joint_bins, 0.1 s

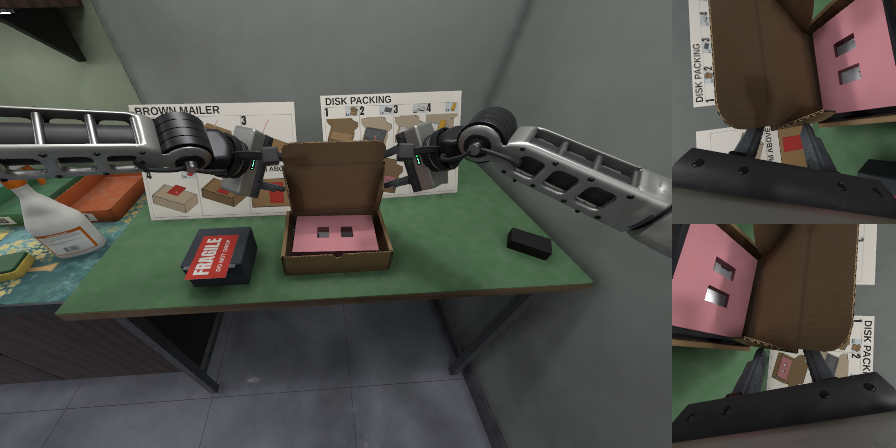R joints 71 47 -67 99 -111 49 -74, 585 -123 190, 61 50 -62, 52 34 78, 49. L joints 105 44 -113 103 -115 30 -44, 577 98 191, 64 -45 -62, -54 31 -78, 49. Torso joints 382. Base. Camera 123 -2 461, 74 -2 -68, -3 -100 0

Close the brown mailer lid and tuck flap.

128 128 128 128 128 128 128 112 128 128 128 128 128 128 128 112 128 128 128 128
